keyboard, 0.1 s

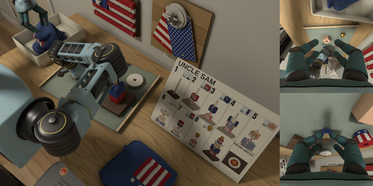R -230 873 739, 41 91 9, -20 -1 98, 17, tips 19 -17 132, 19 17 132, -19 28 131, -19 -28 131. L -450 697 905, 31 93 -22, 58 0 81, 38, tips 19 27 131, 19 -27 131, -19 -28 131, -19 28 131. Base. Camera 935, 0 80 61, 100 1 0

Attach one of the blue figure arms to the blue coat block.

R> a7 s9 e4 j7 x15
